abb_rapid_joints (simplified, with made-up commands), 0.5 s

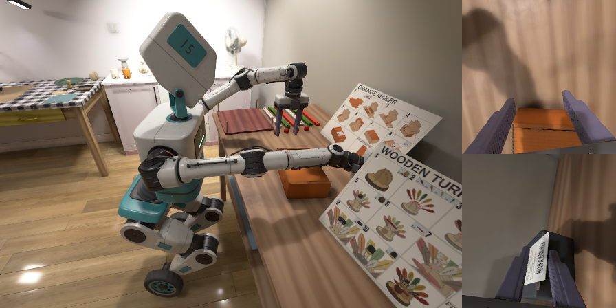R joints 98 -4 -127 24 -129 38 -18, 880 -170 85, 94 -26 -24, -28 -13 -95, 30. L joints 120 18 -94 66 -65 106 -23, 507 109 119, -1 -1 -100, 96 29 -1, 74. Torso joints 95. Base. Camera 334 -777 585, -7 83 -56, 100 8 0
T_ROB_R: MoveAbsJ [98.1,-3.7,-126.8,24.2,-129.2,38.4,-17.7], v10, fine, tool0;
T_ROB_R: g_MoveTo 29.5;
T_ROB_L: MoveAbsJ [119.6,18.0,-94.0,65.6,-65.3,106.3,-23.1], v10, fine, tool0;
T_ROB_L: g_MoveTo 73.5;
Set_torso [94.6];
Set_base [0.0,0.0,0.0];

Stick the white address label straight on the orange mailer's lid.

T_ROB_R: MoveAbsJ [98.1,-3.7,-126.8,24.3,-129.1,38.4,-17.7], v10, fine, tool0;
T_ROB_R: g_MoveTo 0.0;
Set_base [0.0,-0.1,0.0];
